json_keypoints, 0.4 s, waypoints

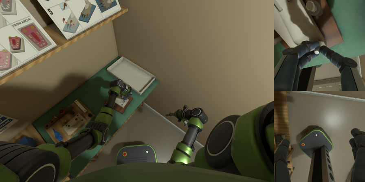R 326 -332 107, 6 -4 -100, -54 -84 0, 126, tips 0 -75 146, 12 74 147, -12 74 147. L 563 45 78, -4 9 -100, 31 -95 -9, 0, tips 0 9 145, 12 -8 147, -12 -7 147. Base. Camera 100 -7 970, 50 -5 -86, -9 -100 0
{"right": {"points": [319.0, -327.4, 226.7, 365.1, -270.4, 106.9, 286.5, -393.5, 107.1], "thumb": [0.0, -74.9, 145.6], "index": [11.5, 73.6, 146.7], "middle": [-11.5, 73.6, 146.7]}, "left": {"points": [567.8, 34.5, 197.9, 566.6, 35.4, 77.4, 560.3, 54.5, 79.3], "thumb": [0.0, 9.3, 145.1], "index": [11.5, -8.4, 146.6], "middle": [-11.5, -7.4, 146.6]}, "base": [0.0, 0.0, 0.000]}

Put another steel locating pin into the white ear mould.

{"right": {"points": [319.1, -327.2, 227.0, 364.3, -269.5, 107.1, 286.8, -393.3, 107.3]}, "left": {"points": [568.4, 33.6, 193.5, 567.1, 34.5, 73.1, 560.9, 53.4, 75.0], "thumb": [0.0, 5.4, 143.6], "index": [11.5, -4.5, 145.1], "middle": [-11.5, -4.7, 145.7]}, "base": [-0.2, 0.1, 0.000]}
